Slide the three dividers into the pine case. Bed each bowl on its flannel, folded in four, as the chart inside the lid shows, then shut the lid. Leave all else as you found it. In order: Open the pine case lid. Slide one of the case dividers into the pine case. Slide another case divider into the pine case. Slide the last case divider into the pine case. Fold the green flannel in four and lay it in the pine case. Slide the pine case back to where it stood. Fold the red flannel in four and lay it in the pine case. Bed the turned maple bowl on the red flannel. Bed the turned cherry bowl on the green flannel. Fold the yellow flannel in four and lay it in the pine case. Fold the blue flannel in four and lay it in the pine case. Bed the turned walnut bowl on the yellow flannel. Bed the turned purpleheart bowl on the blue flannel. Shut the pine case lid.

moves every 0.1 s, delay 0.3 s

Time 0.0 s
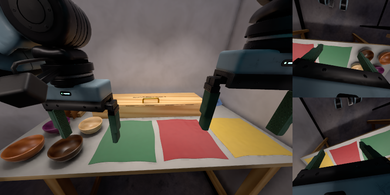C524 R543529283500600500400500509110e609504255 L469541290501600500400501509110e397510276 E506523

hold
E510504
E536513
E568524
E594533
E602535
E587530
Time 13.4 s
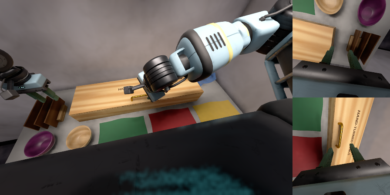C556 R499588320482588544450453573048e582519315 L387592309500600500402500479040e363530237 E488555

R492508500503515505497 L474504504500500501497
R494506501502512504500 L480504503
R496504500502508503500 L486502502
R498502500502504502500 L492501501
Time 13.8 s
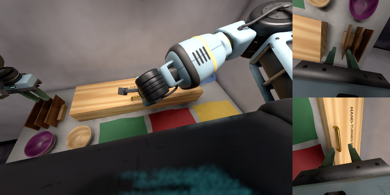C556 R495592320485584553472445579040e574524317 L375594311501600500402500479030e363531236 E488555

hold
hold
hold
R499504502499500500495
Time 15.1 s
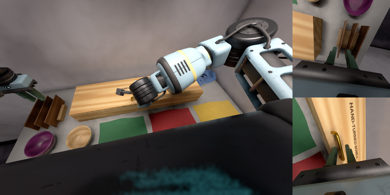C556 R492603325489584553482446582026e568532319 L370595311500600500402500479030e363532236 E488555

hold
R500500500500500500474
hold
hold
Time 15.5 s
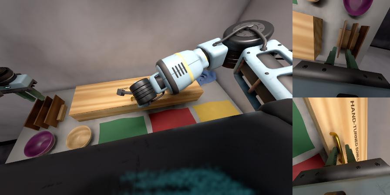C556 R492605326488584553482446582026e567533319 L370594311500600500402500479030e363532236 E488555

hold
hold
hold
R500495502
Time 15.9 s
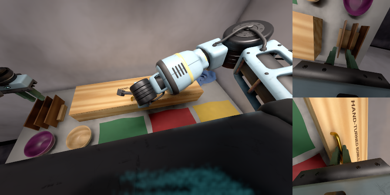C556 R492606326488584553482446582010e567533319 L370595311500600500402500479030e363532236 E488555

R499490503
R499484505
R498480507
R498477510
R497475512
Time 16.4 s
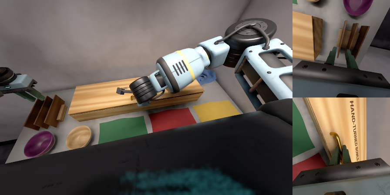C556 R492603327489584553483446583010e568532319 L370594311500600500402500479030e363532236 E488555

R497475516 L500500500
R496474519
R496476521
R495477523499499500500
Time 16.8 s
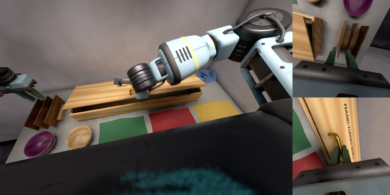C556 R491593331489584553483446583010e569527318 L370594311500600500402500479030e363532236 E488555

R495479524498499499500
R495481526498499499500e498489498
R495484525498499499500
R495487525498499499500
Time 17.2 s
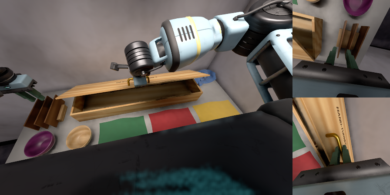C556 R489583339489585551483448584010e571522318 L370594311500600500402500479030e362532236 E488555

R495490524498499499500
R496493520498499499500
R497497515
R498499510499499500500
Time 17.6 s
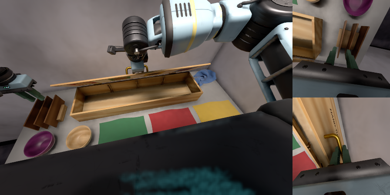C556 R487575349490587548483451586010e569518317 L370594311500600500402500479030e362532236 E488555

R499501505
hold
hold
R499499506499499500500
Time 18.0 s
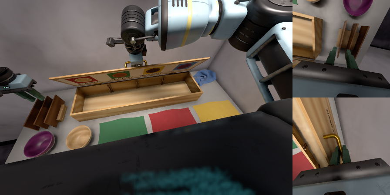C556 R486573354491588546482453587010e567518317 L370594311500600500402500479030e362532236 E488555

R498497511498499500500
R497496517497499499500
R496496521496499498500
R495497524495499499500
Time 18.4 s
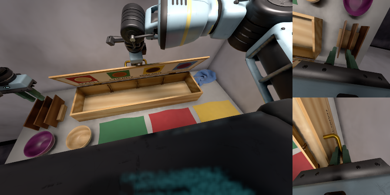C556 R485572355490589544482454587010e567518317 L370594311500600500402500479030e363532236 E488555

R495498526494499499500
R495500526494499498500
R495502524495499498500
R496503520495499499500
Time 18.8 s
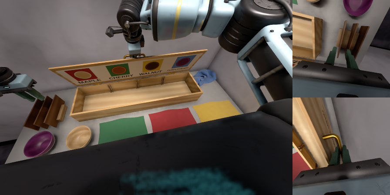C556 R483571364492592537481462590010e562520317 L370594311500600500402500479030e363532236 E488555

R497504517495499499500
R497504514496499499500
R498504510497499500500
R499503505
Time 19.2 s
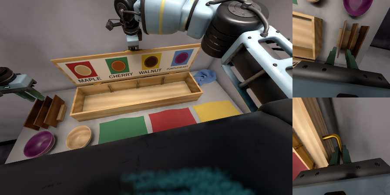C556 R481571374494596529481471594010e551523316 L370594311500600500402500479030e363532236 E488555

hold
hold
R500501501499499499510
R500501502497499499500
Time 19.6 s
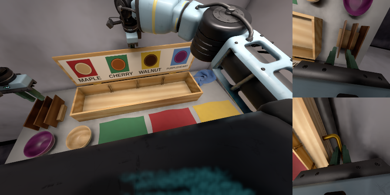C556 R481572377494597525480475595010e544525315 L370594311500600500402500479030e363532236 E488555

R499502504497500499500
R499501504497500499500
R499501502
R500500501498500500500
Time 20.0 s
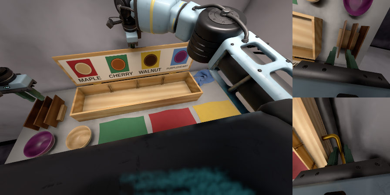C556 R481572378495597522480477595020e541525315 L370594311500600500402500479030e363532235 E488555

R500500501
R500500502500500500503
hold
hold
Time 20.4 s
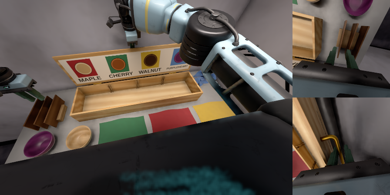C556 R480573379496598519479481596020e536526313 L370594311500600500402500479030e362532236 E488555

hold
hold
hold
R501496500
R501492499
